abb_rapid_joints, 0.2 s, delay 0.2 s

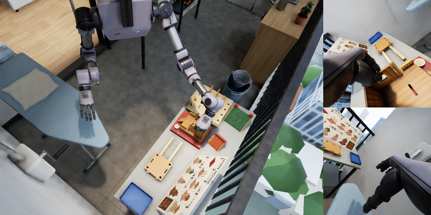R joints -20 8 135 0 -55 0, 418 -301 260, 39 -10 -91, 92 9 39, 96, tips 15 -12 123, 26 105 124, 5 106 125, -16 106 122, -40 102 103. L joints 37 17 55 50 -76 -66, 618 334 143, 3 -5 -100, -60 80 -6, 0, tips 15 -40 124, 21 -55 126, 5 -55 125, -12 -43 56, -28 -40 51. Torso joints 619. Base. Camera 1121 -120 1381, -49 18 -85, 26 97 6
T_ROB_R: MoveAbsJ [-20.1,8.0,135.0,-0.2,-54.9,0.5], vmax, fine, tool0;
T_ROB_R: g_MoveTo 96.0;
T_ROB_R: Set_thumb [15.0,-12.1,123.1];
T_ROB_R: Set_index [25.9,105.5,124.4];
T_ROB_R: Set_middle [5.0,106.4,125.3];
T_ROB_R: Set_ring [-16.1,106.2,121.7];
T_ROB_R: Set_little [-39.7,102.1,103.2];
T_ROB_L: MoveAbsJ [37.4,17.4,55.1,50.3,-76.1,-66.3], vmax, fine, tool0;
T_ROB_L: g_MoveTo 0.0;
T_ROB_L: Set_thumb [15.0,-40.3,124.1];
T_ROB_L: Set_index [21.2,-55.4,125.5];
T_ROB_L: Set_middle [5.0,-54.9,124.8];
T_ROB_L: Set_ring [-11.8,-43.3,55.9];
T_ROB_L: Set_little [-27.7,-39.9,51.4];
Set_torso [618.9];
Set_base [0.0,0.0,0.0];

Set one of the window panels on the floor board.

T_ROB_R: Set_thumb [15.0,-12.0,123.1];
T_ROB_R: Set_index [25.9,105.4,124.4];
T_ROB_R: Set_middle [5.0,106.3,125.3];
T_ROB_R: Set_ring [-16.1,106.2,121.8];
T_ROB_R: Set_little [-39.7,102.0,103.2];
T_ROB_L: MoveAbsJ [37.6,17.3,54.4,50.3,-75.8,-66.7], vmax, fine, tool0;
T_ROB_L: Set_thumb [19.7,-68.5,110.1];
T_ROB_L: Set_index [20.2,-37.5,117.6];
T_ROB_L: Set_middle [5.0,-41.7,117.5];
T_ROB_L: Set_ring [-11.7,-43.4,56.0];
T_ROB_L: Set_little [-27.5,-40.0,51.3];
Set_base [0.0,-0.1,0.0];
